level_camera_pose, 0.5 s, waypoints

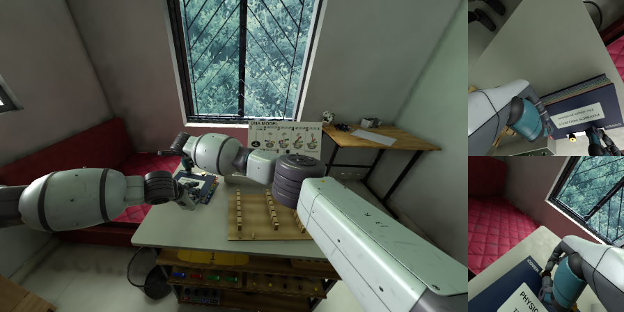R -233 519 671, -1 100 -1, -7 1 100, 2, tips 24 42 132, 27 75 135, 9 54 85. L -168 497 523, 25 25 94, -19 -94 30, 0, tips 22 -43 153, 24 -73 155, 9 -54 93. Base. Head 0 32. Camera 573, 0 53 85, 100 0 0
R442630418499600499493501600002t500500500i500500500m500500500 L458624381525525594481406530000t500500500i500500500m500500500 B500500500 E500500

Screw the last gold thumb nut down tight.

R441630417501600500559500580003t500499500m500500499 L458626381525525593482406530008t499500500i499484503 B499500500 E500501
